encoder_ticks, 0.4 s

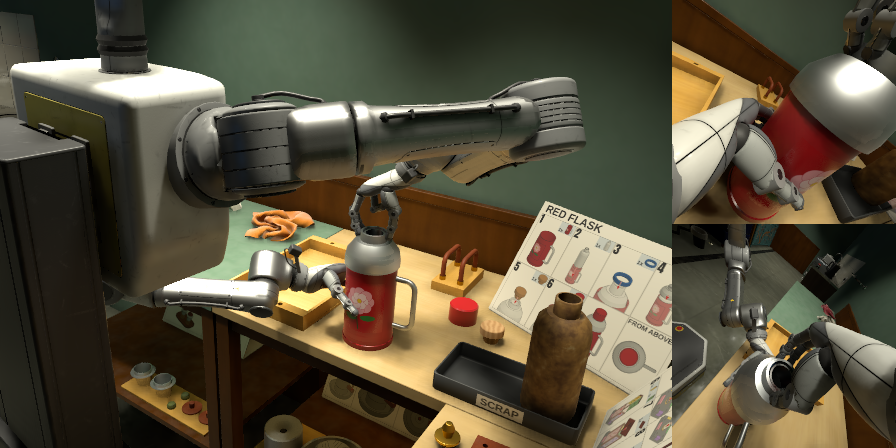R joints 84 56 -100 96 -47 40 112, 549 -80 263, 0 0 -100, -13 99 0, 49, tips 13 17 134, 29 81 135, 7 83 135, -11 47 60. L joints 7 15 -48 94 -17 -16 112, 549 -73 101, 17 -92 -34, -98 -18 0, 104, tips 9 11 132, 26 -111 134, 7 -111 136, -10 -109 132. Torso joints 849. Base. Camera -387 -760 752, 71 59 -38, 65 -76 3
3005,2684,909,3136,1515,2507,3320,49,13,17,134,29,81,135,7,83,135,-11,47,60,2131,2215,1500,3118,1849,1865,3318,104,9,11,132,26,-111,134,7,-111,136,-10,-109,132,849,0,0,2048

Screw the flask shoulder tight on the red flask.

3008,2687,904,3139,1512,2492,3339,52,13,15,133,30,82,135,7,85,135,-11,47,60,2119,2202,1511,3118,1835,1861,3314,91,8,-30,133,23,-73,136,6,-90,136,-10,-101,133,849,0,0,2048
